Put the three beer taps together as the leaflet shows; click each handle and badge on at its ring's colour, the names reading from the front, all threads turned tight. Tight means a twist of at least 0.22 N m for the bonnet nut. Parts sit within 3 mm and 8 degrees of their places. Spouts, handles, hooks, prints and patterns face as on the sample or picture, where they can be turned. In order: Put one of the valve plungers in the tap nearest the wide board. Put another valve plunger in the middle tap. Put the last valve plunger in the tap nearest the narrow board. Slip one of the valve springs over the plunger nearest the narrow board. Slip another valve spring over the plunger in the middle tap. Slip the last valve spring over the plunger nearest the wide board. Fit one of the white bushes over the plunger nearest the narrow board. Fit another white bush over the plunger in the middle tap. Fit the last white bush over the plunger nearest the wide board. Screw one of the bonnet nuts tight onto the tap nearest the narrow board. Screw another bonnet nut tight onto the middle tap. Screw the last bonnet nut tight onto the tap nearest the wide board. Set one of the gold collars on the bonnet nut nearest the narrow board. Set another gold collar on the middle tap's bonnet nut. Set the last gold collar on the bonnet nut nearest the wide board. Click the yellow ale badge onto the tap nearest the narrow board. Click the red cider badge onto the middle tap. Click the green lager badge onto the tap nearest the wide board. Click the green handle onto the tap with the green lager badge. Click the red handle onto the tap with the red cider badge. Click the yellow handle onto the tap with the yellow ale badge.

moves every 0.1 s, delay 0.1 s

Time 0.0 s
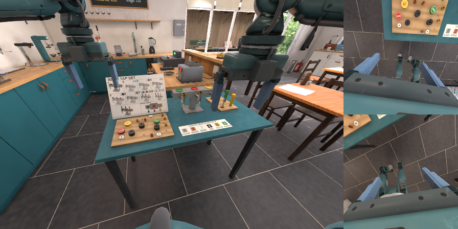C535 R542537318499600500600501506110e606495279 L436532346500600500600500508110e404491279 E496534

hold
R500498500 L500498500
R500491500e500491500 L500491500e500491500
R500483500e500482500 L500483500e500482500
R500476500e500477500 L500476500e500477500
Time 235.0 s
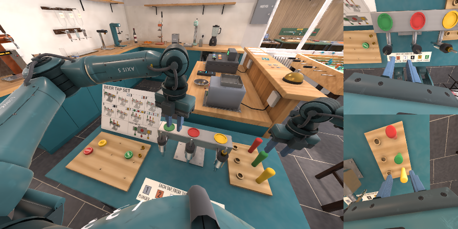C540 R603601315500600500595500470045e629526247 L496570323500600500584500446029e421527320 E511540

L450518515500505500500
L452523514500505500500
L455528513500505501500
L459534512500505501500
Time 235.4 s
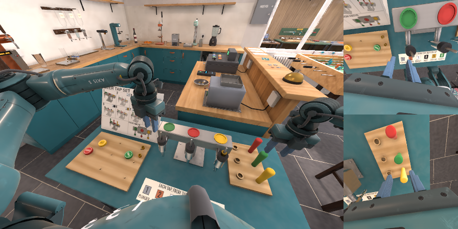C540 R603601315500600500595500470045e629526247 L475580330500600500580500440029e402534312 E511540

L463539510500504500500
L468543509500504500500e476514481
L474547508500504500500e483513485
L480551506500504500500
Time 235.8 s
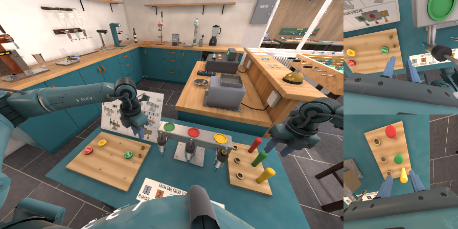C540 R603601315500600500595500470045e629526247 L461599334500600499576500434029e392540304 E511540

L485552504500503500500
L490553503501503500500
L494549502501502500500
L498539500500502500500
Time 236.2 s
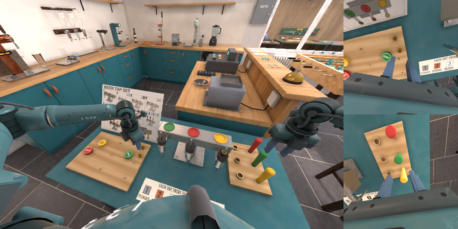C540 R603601315500600500595500470045e629526247 L456621335500600500573500431029e391548302 E511540

L499526500
hold
L500502500
hold
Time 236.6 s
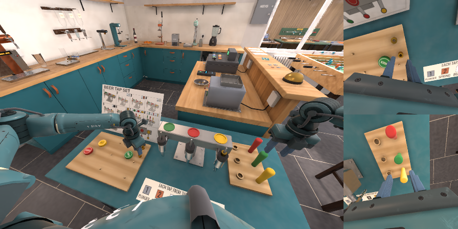C540 R603601315500600500595500470045e629526247 L455628335500600500572500430029e392551302 E511540

hold
L500507500
L500515501
L500520501
L501519500
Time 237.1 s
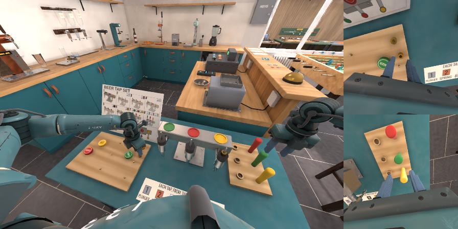C540 R603601315500600500595500470045e629526247 L455632335500600499572500431029e393553303 E511540

L500517499
L500513500
L500508500
hold
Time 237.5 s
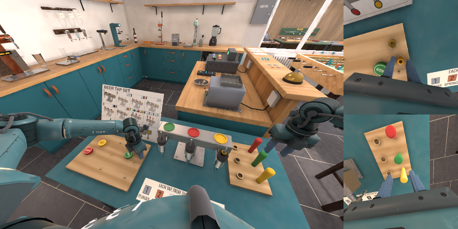C540 R603601315500600500595500470045e629526247 L455639335500600499572500431029e394556303 E511540

hold
L500499500500500500470
hold
hold
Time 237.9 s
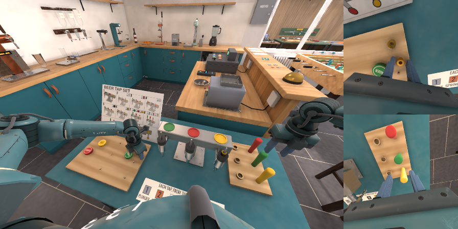C540 R603601315500600500595500470045e629526247 L455639335500600499572500431022e394556303 E511540

hold
hold
hold
L500488500
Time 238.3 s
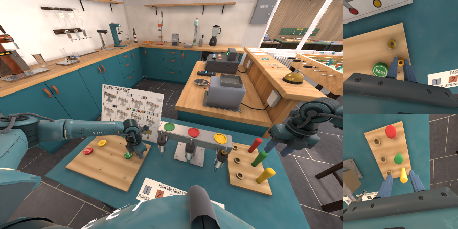C540 R603601315500600500595500470045e629526247 L455639335500600499572500431016e394556303 E511540

L500475500
L501462501
L502452500500500500500e493478499
L504447499
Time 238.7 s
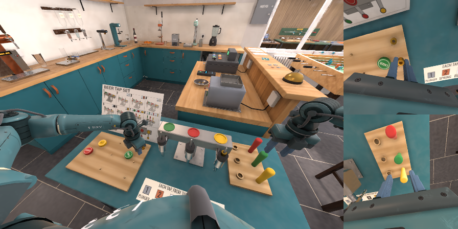C540 R603601315500600500595500470045e629526247 L456624335500600500572500430016e391550302 E511540

L506446498
L510447497
L514449496
L519451495
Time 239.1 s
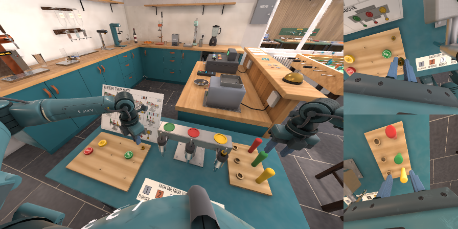C540 R603601315500600500595500470045e629526247 L460601334500600500572500431016e391542304 E511540

L524453494
L530457492
L535462490e528482520
L540469489e533482521
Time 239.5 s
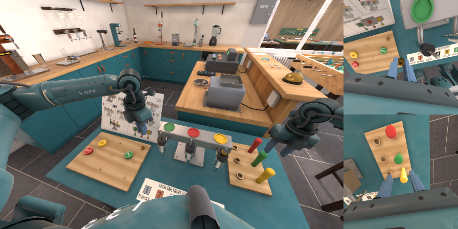C540 R603601315500600500595500470045e629526247 L470584331500600500572500431016e397537309 E511540

L544475487e539483521
L547481486
L550485486
L551490485
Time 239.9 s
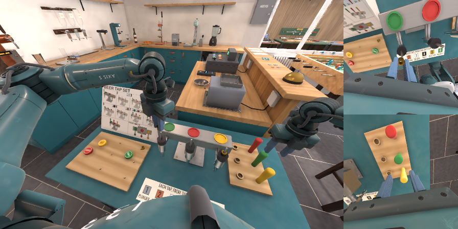C540 R603601315500600500595500470045e629526247 L492573325500600500572500431016e419528319 E511540

L551492485
L548498486
L543504487
L529512491
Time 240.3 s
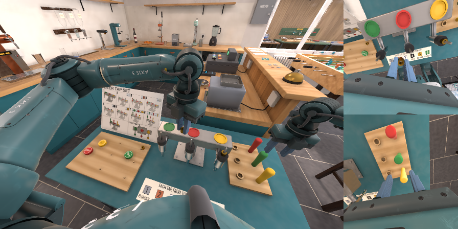C540 R603601315500600500595500470045e629526247 L513572318500600500572500431016e439527323 E511540

L515515496
L505511499
hold
hold
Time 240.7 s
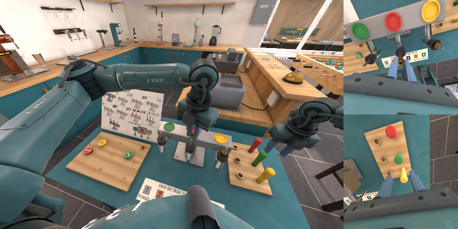C540 R603601315500600500595500470045e629526247 L517576317500600500572500431016e443529324 E511540

hold
L500504500
L500507500
L500507500
L500505501
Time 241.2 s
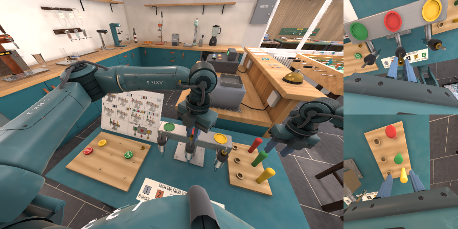C540 R603601315500600500595500470045e629526247 L517578317500600500572500431016e443530324 E511540

L500506500
L500507500
L499505500
hold
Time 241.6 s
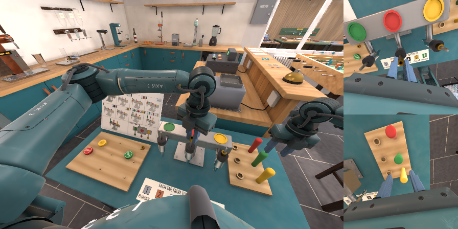C540 R603601315500600500595500470045e629526247 L517581317500600500572500431016e442531324 E511540

hold
hold
L500511500
L500522500
L500523500
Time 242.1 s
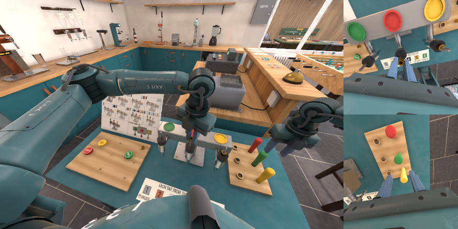C540 R603601315500600500595500470045e629526247 L517584317500600500572500431015e442534324 E511540

L500516499
L500508499
hold
hold
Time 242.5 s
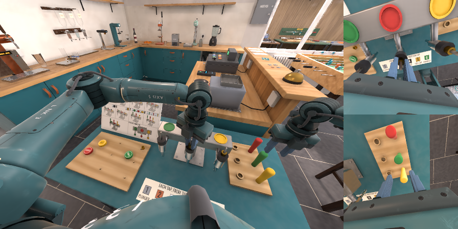C540 R603601315500600500595500470045e629526247 L517589317500600500572500431015e442536324 E511540

L500501500500500500514
hold
hold
hold
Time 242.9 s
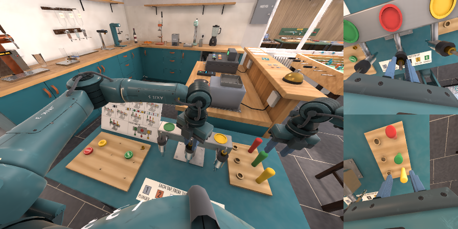C540 R603601315500600500595500470045e629526247 L517590317500600500572500431029e442536324 E511540

hold
hold
L500493501
L500481501
L497468503
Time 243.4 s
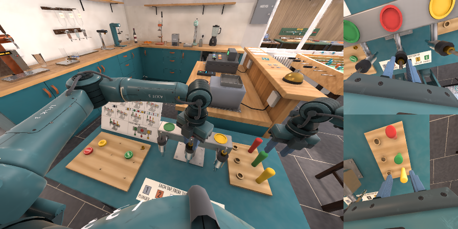C540 R603601315500600500595500470045e629526247 L517586317500600500572500431029e442534324 E511540

L490459506501500500500e490476498
L479461511501500499500e478479497
L468472516e467486495
L460487520501500499500
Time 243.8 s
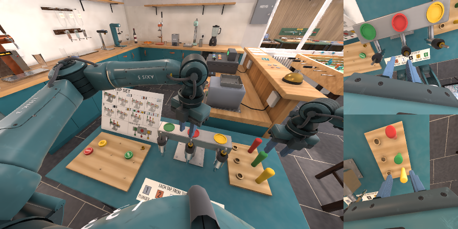C540 R603601315500600500595500470045e629526248 L508571322501600501572500431029e433527323 E511540

L455498523
L453507523501500499500
L453514523501500499500
L456519523502500499500
